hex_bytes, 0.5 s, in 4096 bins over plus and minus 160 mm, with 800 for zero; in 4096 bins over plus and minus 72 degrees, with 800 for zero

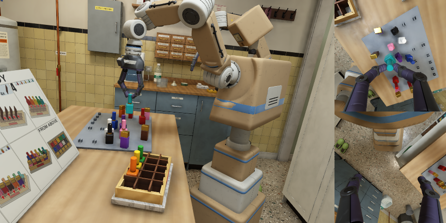R 190 83 1222, 0 100 0, -68 0 -73, 126, tips 0 -74 146, 0 74 147. L -124 180 821, -1 100 0, -93 -1 36, 10, tips 0 13 145, 0 -13 146. Base. Camera 1223, 3 27 96, 99 -10 0

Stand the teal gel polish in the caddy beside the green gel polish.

8017FB7FF800800800000800800800800800800C4241A8138038008E0FFF800800800800800800800800800
